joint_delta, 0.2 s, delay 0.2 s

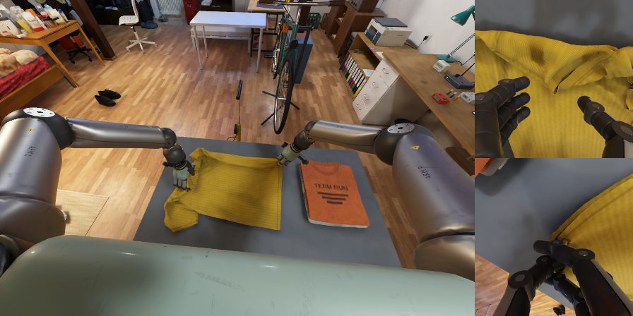R joints 78 23 -124 56 -37 15 -15, 655 -196 83, 13 23 -96, -85 52 1, 0, tips 0 8 140, 23 -15 138, 0 22 152, -23 -14 139. L joints 82 44 -122 93 -52 -9 -57, 485 288 93, 1 0 -100, 96 -27 1, 64, tips 0 41 145, 23 -40 147, 0 -40 146, -23 -40 146. Torso joints 900. Base. Head 5 55. Camera 128 7 836, 57 5 -82, 9 -100 0

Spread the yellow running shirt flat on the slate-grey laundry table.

Rt500516486i500500500m500464485r500500500 L461476497458531495487501t500500500i500500500m500500500r500500500
